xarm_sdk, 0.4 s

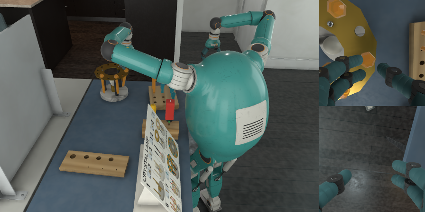R 361 -198 216, 0 0 -100, 34 94 0, 58, tips 0 -38 145, 12 37 147, -12 36 147. L 519 305 211, 3 1 -100, -54 -84 -3, 17, tips 0 16 145, 12 -20 146, -12 -16 146. Base. Camera -766 768 933, 70 -38 -60, -46 -89 2
right.set_servo_cartesian([361.4, -198.3, 216.1, 180.0, -0.2, 160.1])
right.set_gripper_position(388)
right.move_thumb(0.0, -38.0, 145.2)
right.move_index(11.5, 36.9, 146.8)
right.move_middle(-11.5, 36.4, 146.8)
left.set_servo_cartesian([518.7, 304.7, 211.1, -178.5, -0.9, -32.5])
left.set_gripper_position(117)
left.move_thumb(0.0, 16.2, 145.2)
left.move_index(11.5, -20.5, 146.3)
left.move_middle(-11.5, -16.0, 145.9)
base.move(0.0, 0.0, 0.0)

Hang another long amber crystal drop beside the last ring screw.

right.set_servo_cartesian([360.6, -198.7, 216.4, 179.9, -0.2, 160.1])
right.set_gripper_position(391)
right.move_thumb(0.0, -37.9, 145.2)
right.move_middle(-11.5, 36.7, 146.8)
left.set_servo_cartesian([432.7, 259.4, 211.1, -179.2, -0.5, -32.6])
left.set_gripper_position(212)
left.move_thumb(0.0, 24.8, 145.2)
left.move_index(11.5, -24.1, 146.3)
left.move_middle(-11.5, -23.4, 145.9)
base.move(-0.1, 0.0, 0.0)
